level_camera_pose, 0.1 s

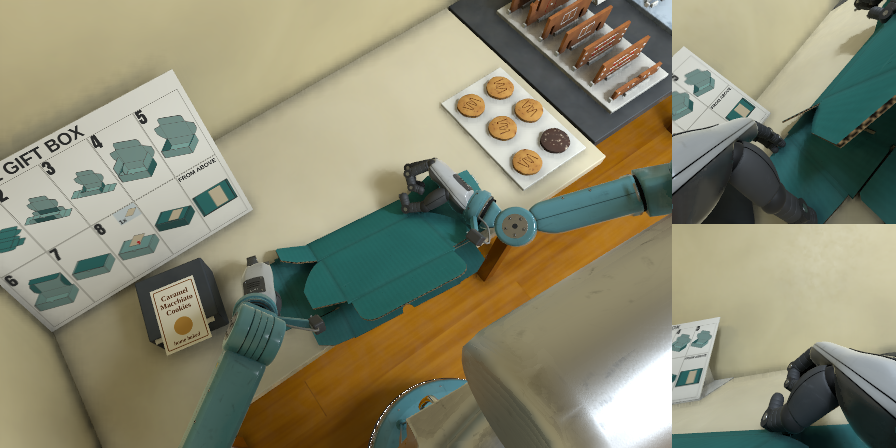R 57 855 455, -90 43 5, -15 -42 89, 0, tips 22 29 105, 20 35 72, 6 44 74. L -173 884 259, -1 100 2, 30 2 -96, 91, tips 15 6 124, 21 -99 125, 4 -100 125. Base. Camera 900, -6 91 41, 100 6 0
R514714364410543505485458589000t500500500i500500500m500500500 L457721315499600502530502404091t500500500i500500500m500500500 B500500500

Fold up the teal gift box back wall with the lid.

R514716363410543506485457589003t495492501i499501499m500500501 L457725314500600500530500405076t504493502m498500501
